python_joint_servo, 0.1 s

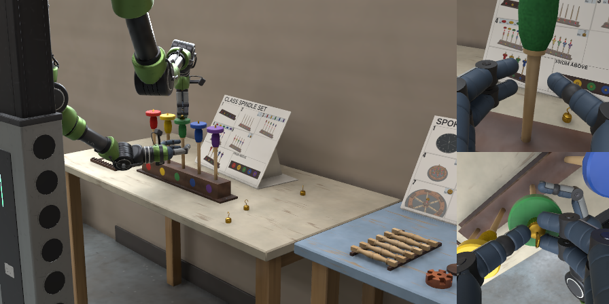R joints -33 31 72 13 -66 160, 595 144 262, -2 -2 -100, -61 -79 2, 5, tips 0 -11 143, 12 13 145, -12 12 145. L joints -7 -2 56 140 -44 -59, 587 139 145, 99 10 0, 10 -99 0, 27, tips 0 23 145, 12 -22 146, -12 -22 147. Torso joints 773. Base. Camera -946 -1530 740, 70 66 -26, 68 -73 0
right.servo_j([-0.584, 0.536, 1.252, 0.226, -1.147, 2.786])
right.gripper.move(0.005)
right.move_thumb(0.000, -0.011, 0.143)
right.move_index(0.012, 0.013, 0.145)
right.move_middle(-0.012, 0.012, 0.145)
left.servo_j([-0.127, -0.036, 0.974, 2.436, -0.768, -1.026])
left.gripper.move(0.027)
left.move_thumb(0.000, 0.023, 0.145)
left.move_index(0.012, -0.022, 0.146)
left.move_middle(-0.012, -0.022, 0.147)
torso.move(0.773)
base.move(0.000, 0.000, 0.000)

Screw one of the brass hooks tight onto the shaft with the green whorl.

right.servo_j([-0.583, 0.537, 1.249, 0.227, -1.146, 2.785])
right.gripper.move(0.000)
right.move_thumb(0.000, 0.001, 0.137)
right.move_index(0.012, 0.000, 0.140)
right.move_middle(-0.012, 0.001, 0.141)
left.servo_j([-0.126, -0.035, 0.972, 2.436, -0.769, -1.025])
left.move_thumb(0.000, 0.022, 0.145)
